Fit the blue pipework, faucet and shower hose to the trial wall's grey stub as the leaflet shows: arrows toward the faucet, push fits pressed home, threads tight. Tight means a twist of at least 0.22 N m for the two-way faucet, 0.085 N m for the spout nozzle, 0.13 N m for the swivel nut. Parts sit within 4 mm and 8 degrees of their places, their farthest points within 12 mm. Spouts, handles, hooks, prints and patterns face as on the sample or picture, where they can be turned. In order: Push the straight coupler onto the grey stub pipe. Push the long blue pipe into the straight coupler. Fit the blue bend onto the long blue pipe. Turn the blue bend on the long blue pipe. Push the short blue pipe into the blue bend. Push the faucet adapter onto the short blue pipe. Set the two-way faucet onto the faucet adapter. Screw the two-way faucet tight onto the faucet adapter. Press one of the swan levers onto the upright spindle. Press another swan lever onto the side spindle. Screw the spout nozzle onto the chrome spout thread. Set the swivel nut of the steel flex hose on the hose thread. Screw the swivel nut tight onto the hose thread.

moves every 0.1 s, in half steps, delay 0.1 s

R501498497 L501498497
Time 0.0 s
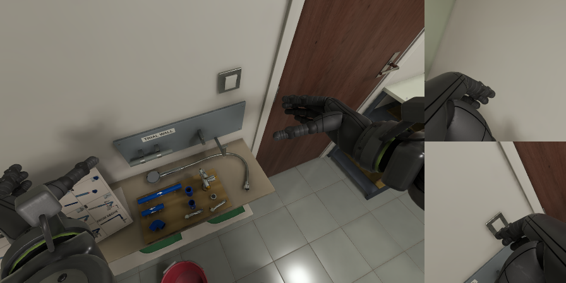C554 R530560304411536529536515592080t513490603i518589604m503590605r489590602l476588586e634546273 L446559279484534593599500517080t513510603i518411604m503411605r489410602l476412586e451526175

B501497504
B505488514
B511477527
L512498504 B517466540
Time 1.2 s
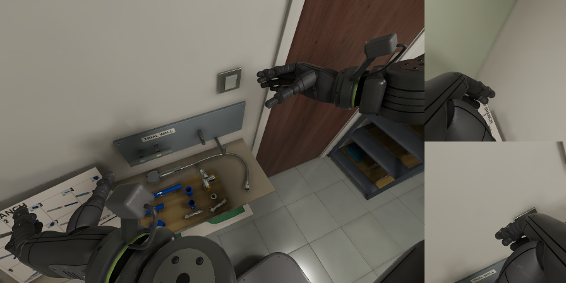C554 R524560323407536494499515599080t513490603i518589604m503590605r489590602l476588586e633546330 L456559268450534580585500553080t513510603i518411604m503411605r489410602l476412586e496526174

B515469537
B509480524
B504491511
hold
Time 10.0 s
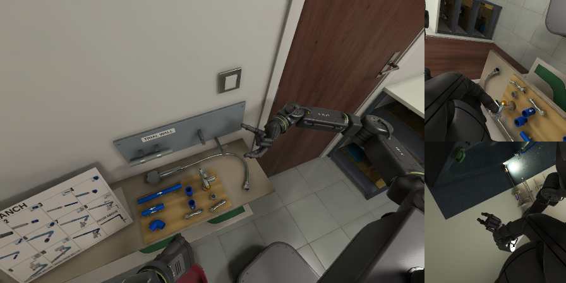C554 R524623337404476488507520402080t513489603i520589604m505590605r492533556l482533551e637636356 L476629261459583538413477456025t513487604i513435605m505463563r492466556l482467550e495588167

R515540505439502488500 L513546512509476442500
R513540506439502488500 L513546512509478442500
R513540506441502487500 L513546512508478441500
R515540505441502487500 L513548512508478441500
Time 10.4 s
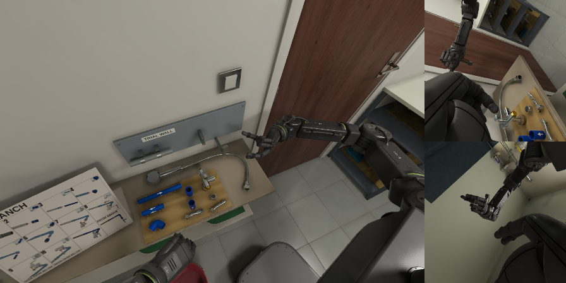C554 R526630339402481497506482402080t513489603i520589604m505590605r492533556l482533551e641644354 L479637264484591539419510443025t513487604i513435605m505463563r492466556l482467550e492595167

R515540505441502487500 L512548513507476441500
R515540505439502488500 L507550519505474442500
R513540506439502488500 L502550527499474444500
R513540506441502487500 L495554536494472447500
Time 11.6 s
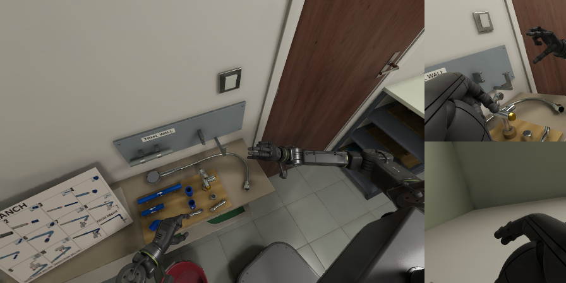C554 R533653343401511506488404473080t513489603i520589604m505590605r492533556l482533551e652664340 L477666285554575538497547412025t513487604i513435605m505463563r492466556l482467550e478632180

R514540507440504485500 L484558556479470448500
R514538507440502485500 L484558556479470448500
R514540507441502487500 L484558556481470447500
R514538507444502488500 L484558556482470449500
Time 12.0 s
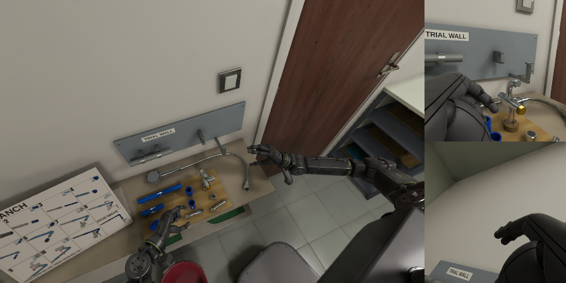C554 R535660344402521501479403510080t513489603i520589604m505590605r492533556l482533551e655669335 L474676295570559540526531409025t513487604i513435605m505463563r492466556l482467550e477644188

R511536506448502489500 L485558553482470449500
R510526504460502490500 L485552549481472454500
R508518503472502494500 L489544541484476461500
L493530531489482472500
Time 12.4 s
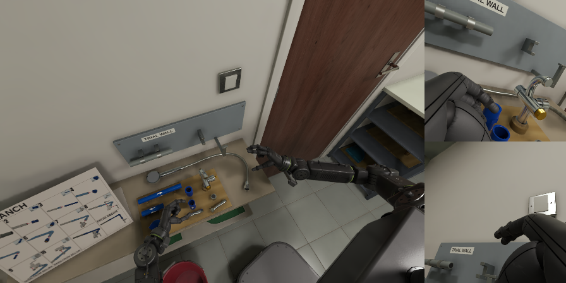C554 R536667345404527495473412538080t513489603i520589604m505590605r492533556l482533551e658673329 L472686305578541548548509413025t513487604i513435605m505463563r492466556l482467550e477652197

L497520519493488481500
R502500499 L499510509
R502500499500500500500
hold
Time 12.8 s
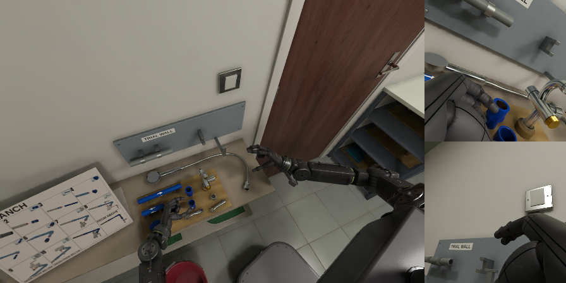C554 R537667346404527495473413542080t513489603i520589604m505590605r492533556l482533551e658675327 L471689309579534551555500416025t513487604i513435605m505463563r492466556l482467550e477655201

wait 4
R504496499 L504496499
hold
hold
hold
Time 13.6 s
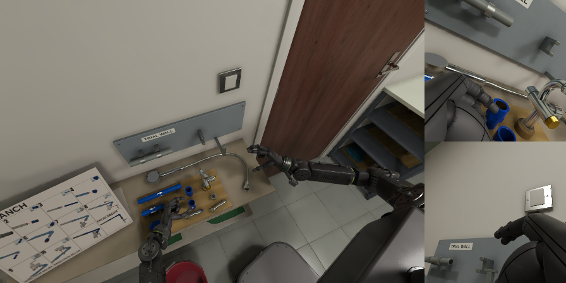C554 R537667346404527494473414542080t513489603i520589604m505590605r492533556l482533551e658675327 L471689309579534551555500416025t513487604i513435605m505463563r492466556l482467550e477655201

L504500500
L505504502
L511510506
L514516507
L516518509
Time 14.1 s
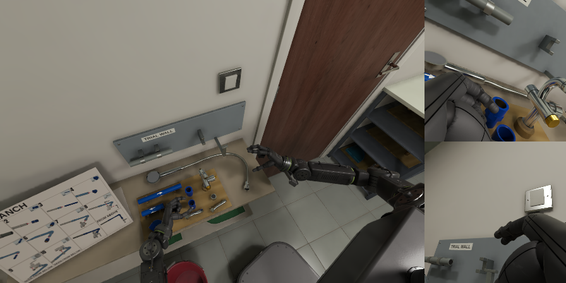C554 R537667346404527494473414542080t513489603i520589604m505590605r492533556l482533551e658675327 L472690309579534551555500416025t513487604i513435605m505463563r492466556l482467550e478656201

L516520509
L514520509
L513518506t500497500i500503500
L510514504t500495500i500505500
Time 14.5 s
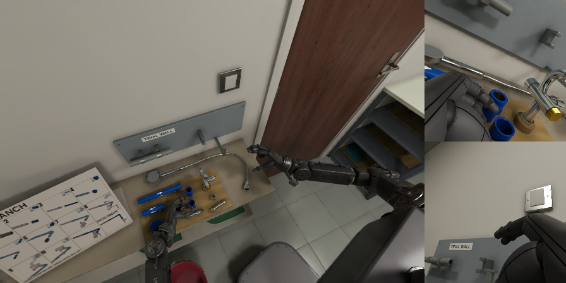C554 R537667346404527494473414542080t513489603i520589604m505590605r492533556l482533551e658675327 L474694311579534551555500416025t513487604i513435605m505463563r492466556l482467550e478658203

L508508503t500495500
Lt500496500i500505500
Lt500496500i500505500
Lt500496500
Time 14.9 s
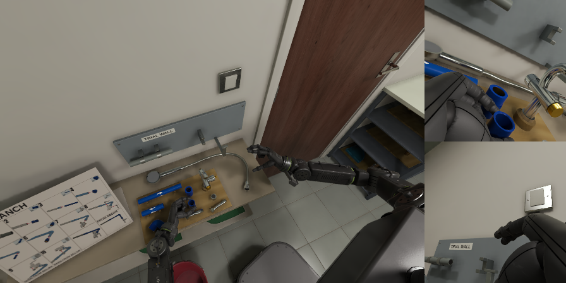C554 R537667346404527494473414542080t513489603i520589604m505590605r492533556l482533551e658675327 L475696312579534551555500416017t513482604i513440605m505463563r492466556l482467550e479659204

Lt500496500i500505500
Lt500501500i500501500
Lt501494498i501507498m500500499r500500499l501500499
Lt501487496i502513496m500500497r500500497l500500498
Lt501481495i502517495l501500498
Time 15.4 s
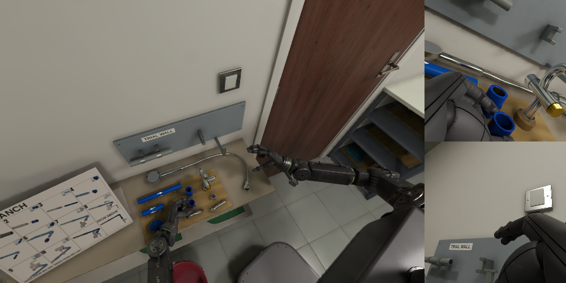C554 R537667346404527494473414542080t513489603i520589604m505590605r492533556l482533551e658675327 L475696312579534551555500416014t513480604i513444605m505463563r492466556l482467550e479659204

Li502516495m500500497l501500498
Lm500500497r500500498l501500498
L502496499t502483495r500500498l500500498
L502492499501500502500m500500497r500500498l500500498
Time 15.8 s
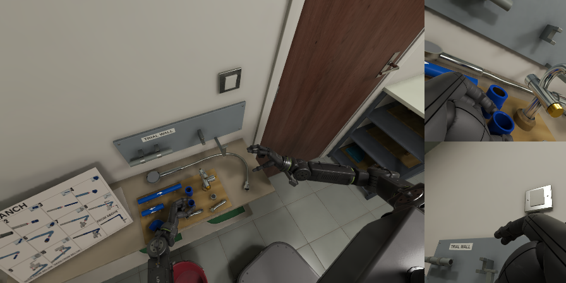C554 R537667346404527494473414542080t513489603i520589604m505590605r492533556l482533551e658675327 L475696312579534551555500416012t512478604i513444605m505463559r492466553l483467548e479659204

L504482499501500504500
L506474500502498510500m500500497r500500498l500500498
L511466500504494520500
L516460502504490533500e484456476
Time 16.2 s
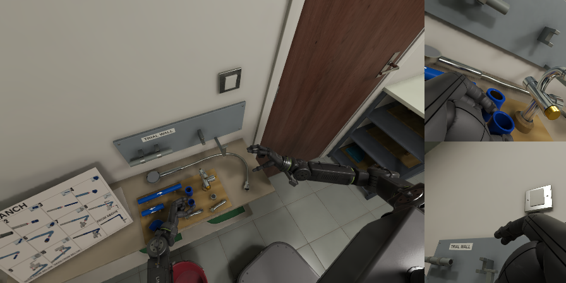C554 R537667346404527494473414542080t513489603i520589604m505590605r492533556l482533551e658675327 L475694312578536552555502416012t513478604i513444605m505463556r492466550l482467545e478658203

L523456504506484547500m500499498r500499498l500499498e479440474
L527454504508482557500e476430477
L532456504507480562500e475428486
L532458504508480563500
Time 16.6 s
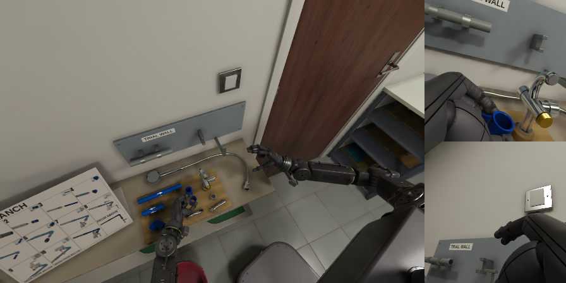C554 R537667346404527494473413542080t513489603i520589604m505590605r492533556l482533551e658674327 L478687313562552559559519422012t513478604i513444605m505462553r492465548l482466543e475648198

L529460503508478563500r500499499l500499500
L530458505506478562500
L527452515503476561500
L523446525499474556500
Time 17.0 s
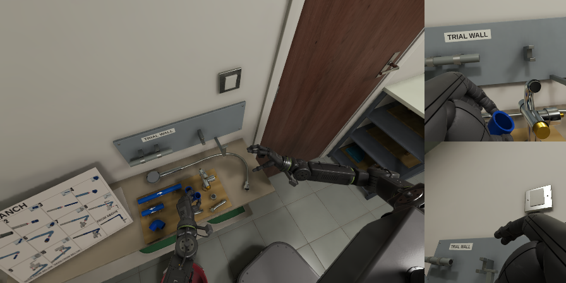C554 R537667346404527494473414542080t513489603i520589604m505590605r492533556l482533551e658675327 L482680314530567568556546431012t513478604i513444605m505462553r492465547l482465543e472639198

L513440542495472552500
L502438559489468548500e484484595
L491444575487470544500e489486612
L480456585489472541500e496488620
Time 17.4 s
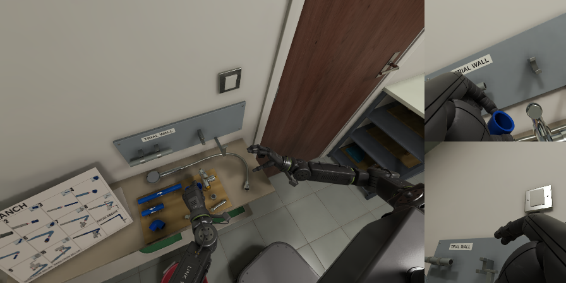C554 R537667346404527494473414542080t513489603i520589604m505590605r492533556l482533551e658675327 L484670321495572569549562439012t513478604i513444605m505462553r492464547l482465543e469636209

L469470594491478542500e505492619
L462482599493482542500
L459488603493486542500
L457492601494486539500
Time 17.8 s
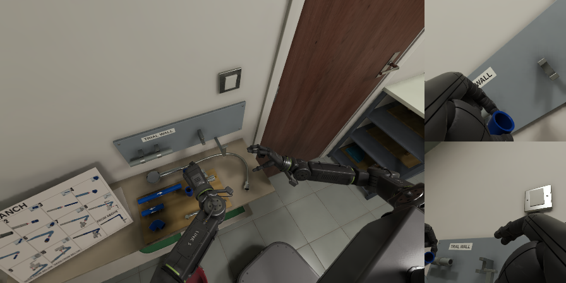C554 R537667346404527495473414542080t513489603i520589604m505590605r492533556l482533551e658675327 L478665337467572561541569441012t513478604i513444605m505462553r492464547l482465543e470634229

L458494594495488536500e531502599
L464494583496490532500e533502588
L473496562497492525500e528502564
L481496540499494518500e522504543
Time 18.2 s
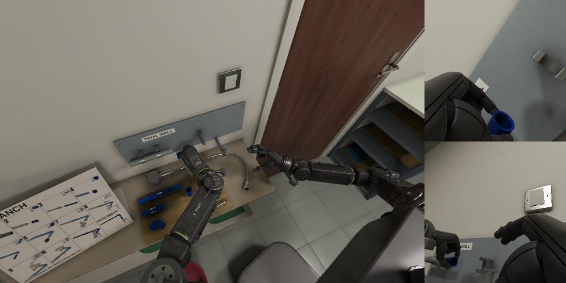C554 R537667346404527494473414542080t513489603i520589604m505590605r492533556l482533551e658675327 L470664354447565555529575440012t513478604i513444605m505462553r492464547l482465543e474635246

L490498519e512502525
hold
hold
hold
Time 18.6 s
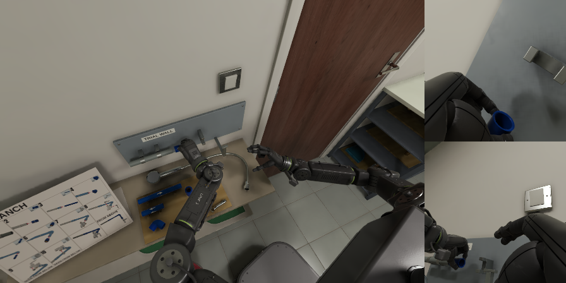C554 R537667346404527494473414542080t513489603i520589604m505590605r492533556l482533551e658675327 L468663359441561553525576440012t513478604i513444605m505462553r492464547l482465543e477635252

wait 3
L499500498
hold
L499500498
hold
hold
L499498496501498502500
L499498496499494503500
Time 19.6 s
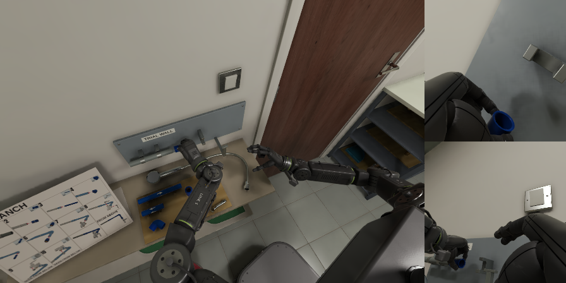C554 R537667346404527494473414542080t513489603i520589604m505590605r492533556l482533551e658675327 L467663360441561553525576441012t513478604i513444605m505462553r492464547l482465543e477635252

L496498495500494504500
L493498494499496503500
L491498493
L489498494
